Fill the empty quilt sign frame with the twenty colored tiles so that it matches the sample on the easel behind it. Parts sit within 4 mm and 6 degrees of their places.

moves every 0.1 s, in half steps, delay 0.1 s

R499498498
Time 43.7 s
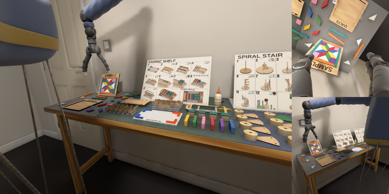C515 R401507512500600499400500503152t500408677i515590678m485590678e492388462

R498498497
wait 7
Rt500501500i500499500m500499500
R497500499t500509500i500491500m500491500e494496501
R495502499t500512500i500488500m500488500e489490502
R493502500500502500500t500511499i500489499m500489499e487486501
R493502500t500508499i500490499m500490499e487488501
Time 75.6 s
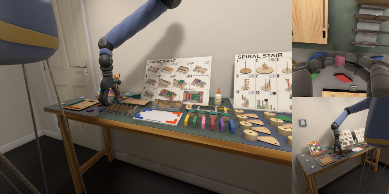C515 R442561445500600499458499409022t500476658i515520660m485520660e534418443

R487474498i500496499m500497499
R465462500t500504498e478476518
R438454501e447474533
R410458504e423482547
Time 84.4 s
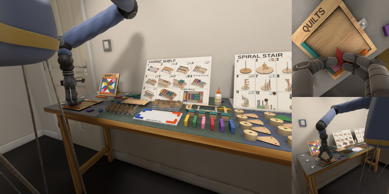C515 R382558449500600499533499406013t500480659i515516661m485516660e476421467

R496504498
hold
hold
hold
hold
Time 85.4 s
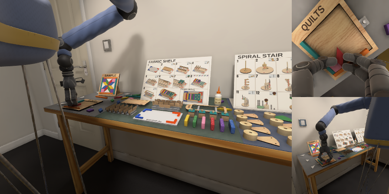C515 R382558449500600500534500406016t500479659i515517661m485517660e476421467

R521472488500472500500t500492500i500510500m500510500
R541468479500446500500t500494500
R561472469499422498500
R572480465501410497500
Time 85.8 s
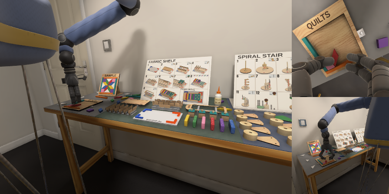C515 R391553445500600500566500425032t500471659i515527661m485526660e483414466

R574490464499406498500
R575496466499406498500e556468486
R575498466499406498500t500501499e555468484
R572498465500406500500e562474480
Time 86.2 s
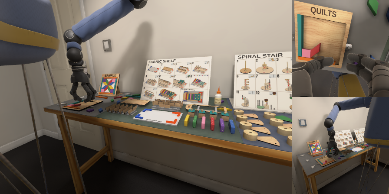C515 R407551438501600501599500485033t500471659i515527661m485527660e494407463

R569500464499408498500e561482478
R570502466499412498500e561484478
R569510467499414498500e560494476
R562516471499420498500e566510473
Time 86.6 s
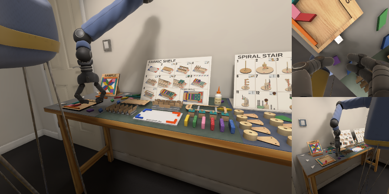C515 R422552431500600501588499548033t500472658i515527661m485527660e506403458

R553530472499430498500
R540524481500448500500e584564461
R521518488500470500500e573574462
R510510494500488500500e543546475
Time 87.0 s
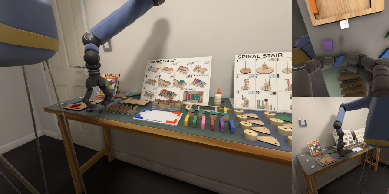C515 R432558427499600500562500579033t500472658i515527661m485527660e520414452

Re513516490
hold
hold
hold
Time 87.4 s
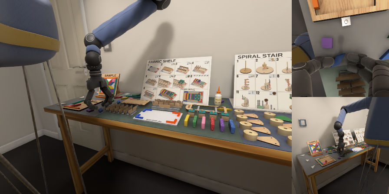C515 R432558427500600501561500579033t500472658i515527661m485527660e521416451

hold
R498504497e514516492
R497508495e515532486
R497510495e517536485
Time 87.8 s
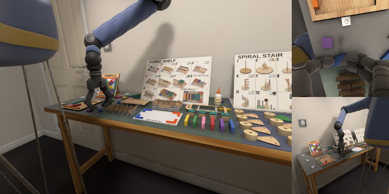C515 R431560426500600501561500579033t500472658i515527661m485527660e522419450

R498510497e517532485
Re515520489
hold
R497498499
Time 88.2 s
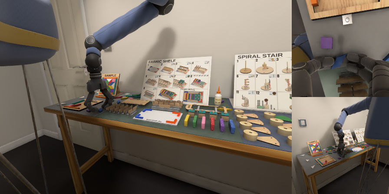C515 R432561426500600501561500579033t500472658i515527661m485527660e524423449

hold
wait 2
Rt500505500i500494499m500494499
hold
Rm500495500
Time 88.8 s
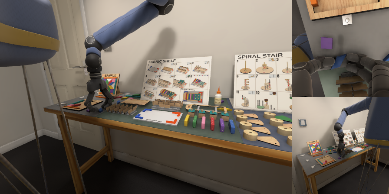C515 R432561426500600501561500579025t500476658i515523660m485523660e524423449

Rt500502500i500495500m500495500
Rt500502500i500495500m500495500
Rt500503500i500495500m500495500
Rt500503500i500495500m500495500
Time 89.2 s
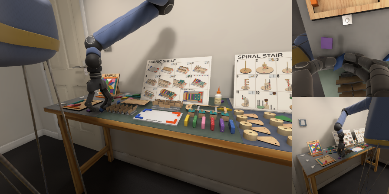C515 R432561426500600501561500579017t500478658i515518660m485517660e524423449

Rt500504500i500495500m500495500
Rt500499500i500501500m500495500
Rt500501499i500499499m500499499
Rt500503498i500498498m500499498
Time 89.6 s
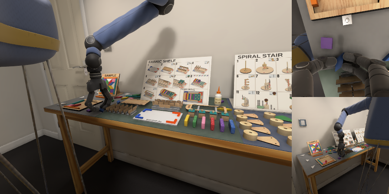C515 R432561426500600501561500579014t500479659i515516660m485515660e524423449

hold
Rt500504498i500497499m500498499
Rm500497499
Rt500505498i500496499m500496499
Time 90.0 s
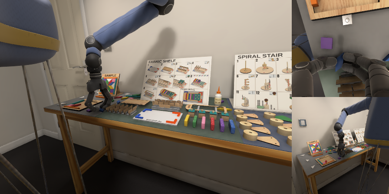C515 R432561426500600501561500579014t500479658i515516660m485515660e524423449

hold
hold
R498496497
R496494498
R496486500500504500500
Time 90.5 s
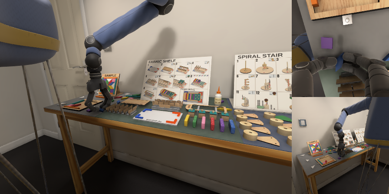C515 R431561426499600501562500579013t500479659i515515660m485515660e524423449

R490476503500510500500
R477466511499528498500
R459460521499550498500
R441464534500572500500e468504516
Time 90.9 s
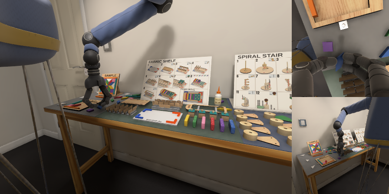C515 R427555429500600500576500565013t500480659i515515660m485515660e520419452

R433474539500584500500
R431486540500590500500
R427494542502592499500
R427498542502592499500
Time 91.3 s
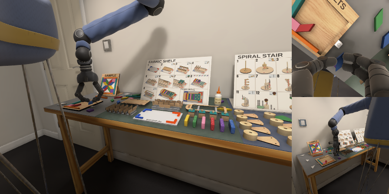C515 R411551439500600500600500497013t500479659i515515660m485515660e509423457

R427498542502592499500e446516522
R429498541501592502500e446514518
R429498541501590502500e444504519
R429504541501590502500e438508517
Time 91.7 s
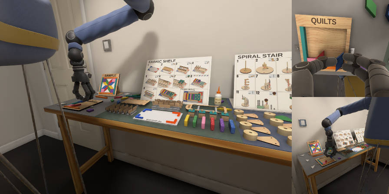C515 R396552448500600499576499435013t500479659i515515660m485515660e496425461

R431512540502588499500e442518515
R444520530502574499500e444506514
R457522522503556501500e453498511
R476514514503532501500e478496506
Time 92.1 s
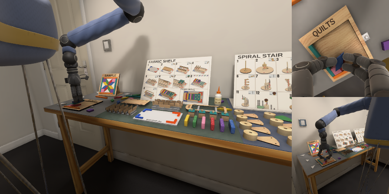C515 R385556455501600500536499407013t500479659i515515660m485515660e483426465

R489506504501512502500
R497500499
hold
hold
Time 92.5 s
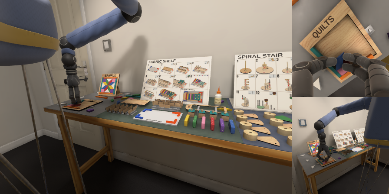C515 R385557455500600500534500406013t500479659i515515660m485515660e482426465

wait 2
R496502498
R495506496500502500500
R495508496
R496508498
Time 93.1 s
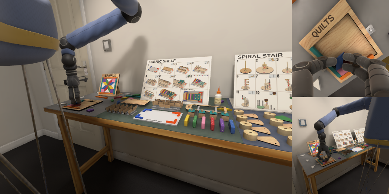C515 R384558455500600500534500406013t500479659i515515660m485515660e481427465

R495504496
R495500496m500495497
R496500498
R496500498
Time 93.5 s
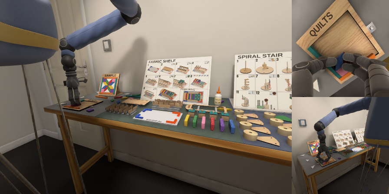C515 R384559455500600500533500406013t500479659i515515660m485515660e481428465

hold
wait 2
Rt500503499i500498499m500498499
R496496498t500499500i500499500m500499500
R496494498t500498500i500502500m500502500
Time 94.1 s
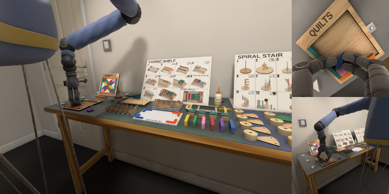C515 R383559454500600500533500406013t500479659i515515660m485515660e481428465

R497492502t500497500i500503500m500503500
R499478514500502500500t500493500i500509500m500509500
R500464535500504500500t500495500i500509500m500509500
R501454566500508500500
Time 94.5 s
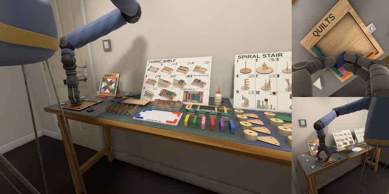C515 R383555458500600500532500405026t500473659i515522660m485522660e482425465

R501448594499510498500
R502448615499512498500e498460504
R500452623500514500500e493462504
R499460626502514499500
